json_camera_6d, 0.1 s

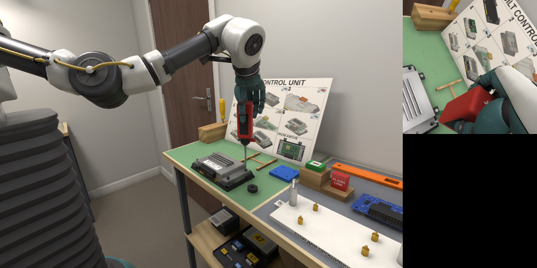R 128 -52 579, 8 95 31, 34 -32 88, 35, tips 16 21 124, 19 71 126, 4 71 125, -12 59 120, -28 65 109. Base. Camera 356, -9 -94 -32
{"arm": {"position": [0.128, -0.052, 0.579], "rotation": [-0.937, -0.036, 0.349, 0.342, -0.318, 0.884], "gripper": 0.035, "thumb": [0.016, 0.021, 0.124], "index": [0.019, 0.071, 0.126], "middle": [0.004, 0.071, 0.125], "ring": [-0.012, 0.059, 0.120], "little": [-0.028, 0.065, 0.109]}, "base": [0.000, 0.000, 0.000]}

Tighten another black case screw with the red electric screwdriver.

{"arm": {"position": [0.122, -0.059, 0.574], "rotation": [-0.935, -0.035, 0.354, 0.346, -0.319, 0.882], "gripper": 0.019, "thumb": [0.020, 0.073, 0.098], "index": [0.020, 0.037, 0.111], "middle": [0.005, 0.051, 0.117], "ring": [-0.011, 0.056, 0.119], "little": [-0.028, 0.065, 0.109]}, "base": [0.000, 0.000, 0.000]}
